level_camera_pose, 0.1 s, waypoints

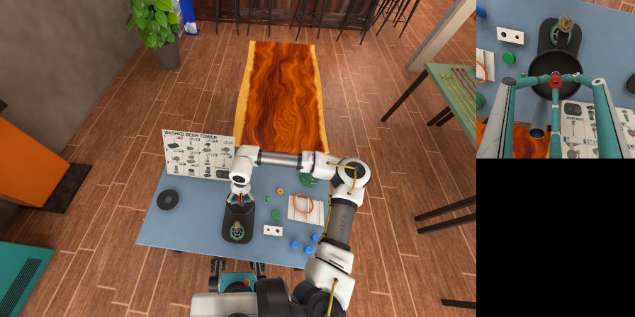R 7 904 329, -1 100 0, -89 0 46, 24, tips 0 -18 198, 16 9 199, -16 9 199. Base. Camera 1114, 0 85 53, 100 0 0
R502726332499600500411500546024t500500500i500500500m500500500 B500500500

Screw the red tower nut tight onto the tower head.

R502728332500600500411500546010t500514496i482489493m519489493 B500499500
